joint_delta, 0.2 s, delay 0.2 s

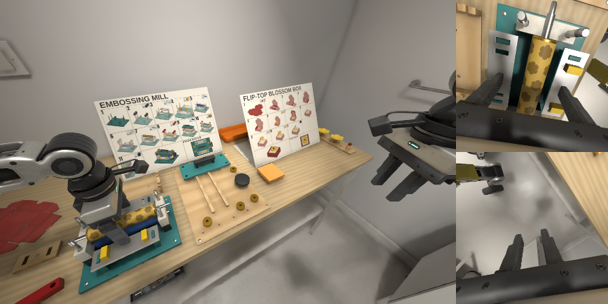R joints 110 80 -92 123 -77 103 -45, 332 -329 192, 0 0 -100, 100 -1 0, 31. L joints 95 71 -101 131 87 -84 -3, 327 260 74, 0 0 -100, -89 -46 0, 94. Torso joints 359. Base. Head 0 37. Camera 127 0 441, 80 0 -61, 0 -100 0

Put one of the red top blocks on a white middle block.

L532501534499550458545500 E499500
